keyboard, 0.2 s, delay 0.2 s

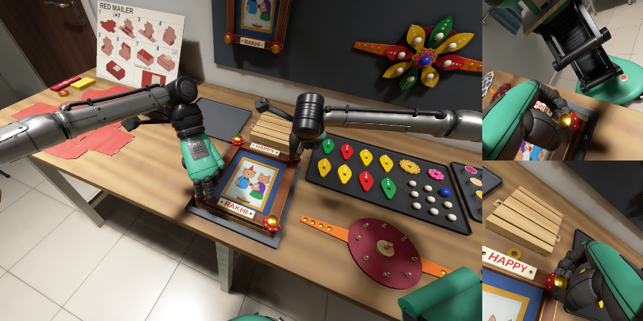R 173 411 415, -1 100 0, 52 0 85, 17, tips 15 29 124, 23 60 125, 5 62 125, -10 43 56, -22 42 51. L -75 412 280, 1 100 0, -48 0 88, 17, tips 14 -29 124, 23 -61 125, 5 -62 125, -10 -43 56, -22 -42 51. Base. Head -19 39. Camera 472, 4 73 68, 100 -5 0

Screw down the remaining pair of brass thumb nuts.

R> e8 x15 thumb -1 0 0 middle 1 1 0 L> e8 x15 thumb 1 -4 -3 index 0 1 -1 middle 0 1 0
